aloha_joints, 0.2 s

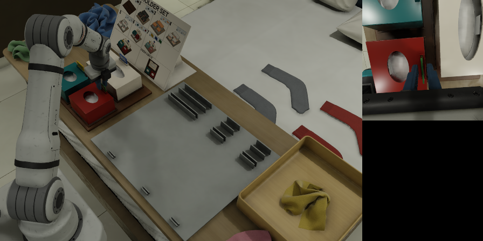R joints -41 42 96 14 36 -61, 491 419 116, 0 19 -98, 100 2 0, 17. Torso joints 537. Camera 32 -579 1145, 43 49 -76, 76 -66 0
[-0.719, 0.725, 1.670, 0.241, 0.635, -1.059, 0.15, 0.537]

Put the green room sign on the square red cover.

[-0.720, 0.726, 1.668, 0.240, 0.636, -1.059, 0.15, 0.537]
